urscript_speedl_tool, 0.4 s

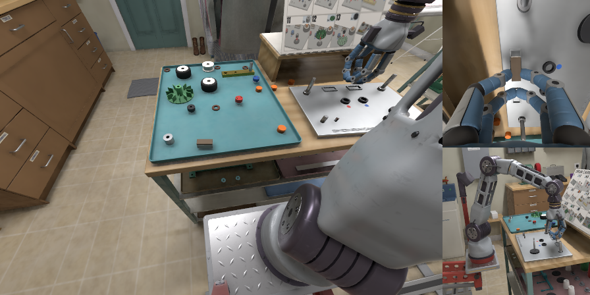R 438 263 471, -1 100 -1, 9 -1 -100, 10, tips 18 -13 146, 18 14 147, -18 6 143, -18 -6 143. Base. Camera 317, 0 81 58, 100 0 0

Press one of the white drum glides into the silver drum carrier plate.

speedl(in_tool([0.004, 0.000, 0.005, -0.01, 0.08, 0.01]), a=5)
rq_move(255)
set_thumb([0.000, 0.000, 0.000])
set_index([0.000, 0.000, 0.000])
set_middle([0.000, 0.000, 0.000])
set_ring([0.000, 0.000, 0.000])
set_base([0.000, 0.000, 0.000])
